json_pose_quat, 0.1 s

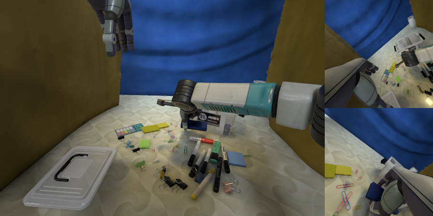R 774 -53 64, 20 -6 -98, 94 -26 20, 18, tips 16 18 122, 15 71 123, 7 32 73, -8 28 67, -16 31 58. L 542 121 363, 0 0 -100, -100 0 0, 93, tips 15 10 122, 21 -103 119, 4 -105 123, -13 -106 119, -28 -102 98. Camera 203 7 375, 91 7 -40, 8 -100 0
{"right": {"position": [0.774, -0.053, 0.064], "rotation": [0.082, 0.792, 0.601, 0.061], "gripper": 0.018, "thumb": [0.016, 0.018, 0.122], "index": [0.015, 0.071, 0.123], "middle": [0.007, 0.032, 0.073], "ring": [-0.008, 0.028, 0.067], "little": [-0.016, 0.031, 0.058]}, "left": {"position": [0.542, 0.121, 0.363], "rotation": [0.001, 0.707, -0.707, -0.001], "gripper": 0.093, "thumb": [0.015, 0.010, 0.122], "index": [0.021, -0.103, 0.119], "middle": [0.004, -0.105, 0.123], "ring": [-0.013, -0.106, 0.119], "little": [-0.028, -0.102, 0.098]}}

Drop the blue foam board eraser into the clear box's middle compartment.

{"right": {"position": [0.772, -0.052, 0.067], "rotation": [0.085, 0.792, 0.601, 0.061], "gripper": 0.003, "thumb": [0.016, 0.029, 0.120], "index": [0.017, 0.059, 0.121], "middle": [0.007, 0.032, 0.071], "ring": [-0.008, 0.028, 0.065]}}
